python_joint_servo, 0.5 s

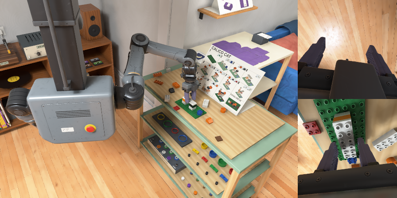R joints 109 5 97 108 66 23 -55, 275 -614 853, -17 -9 -98, 48 -88 0, 45. L joints 19 -3 -8 82 0 -101 8, 534 176 602, 0 0 -100, 0 -100 0, 94. Torso joints 242. Base. Camera -819 -205 1755, 77 -11 -62, -12 -99 2
right.servo_j([1.910, 0.080, 1.700, 1.878, 1.155, 0.393, -0.952])
right.gripper.move(0.045)
left.servo_j([0.326, -0.045, -0.136, 1.431, 0.006, -1.760, 0.138])
left.gripper.move(0.094)
torso.move(0.242)
base.move(0.000, 0.000, 0.000)

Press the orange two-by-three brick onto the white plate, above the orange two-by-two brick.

right.servo_j([2.015, 0.061, 1.761, 1.727, 1.183, 0.501, -0.733])
left.servo_j([0.326, -0.045, -0.136, 1.436, 0.006, -1.765, 0.137])
torso.move(0.240)
